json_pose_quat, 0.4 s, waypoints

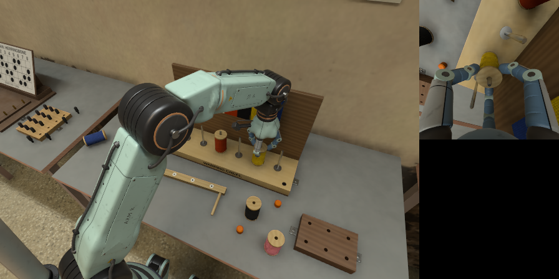R 497 -211 121, 0 0 -100, 100 -1 0, 40, tips 0 -27 146, 24 14 146, -25 14 146. Base. Camera -34 -297 753, 59 31 -75, 42 -90 -4
{"arm": {"position": [0.497, -0.211, 0.121], "rotation": [0.000, -0.709, -0.705, -0.001], "gripper": 0.040, "thumb": [0.000, -0.027, 0.146], "index": [0.024, 0.014, 0.146], "middle": [-0.025, 0.014, 0.146]}, "base": [0.000, 0.000, 0.000]}

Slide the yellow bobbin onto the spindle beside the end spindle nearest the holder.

{"arm": {"position": [0.496, -0.211, 0.121], "gripper": 0.044, "thumb": [0.000, -0.031, 0.146], "index": [0.027, 0.016, 0.146], "middle": [-0.028, 0.015, 0.146]}}
